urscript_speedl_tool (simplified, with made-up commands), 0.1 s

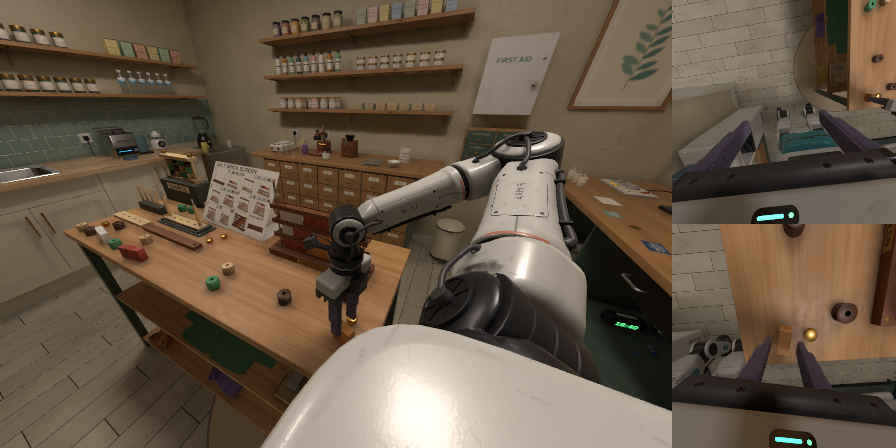R 19 455 353, 0 100 0, 64 0 77, 47. L -299 33 -33, 0 100 0, 46 0 89, 128. Base. Head -63 29. Camera 525, 0 48 88, 100 0 0

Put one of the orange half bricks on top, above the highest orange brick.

right: speedl(in_tool([0.005, -0.003, 0.101, 0.01, -0.03, 0.00]), a=5)
right: rq_move(162)
left: speedl(in_tool([0.000, 0.000, 0.000, 0.00, 0.00, 0.00]), a=5)
left: rq_move(0)
set_base([0.000, 0.000, 0.00])
set_head([0.00, 0.00])
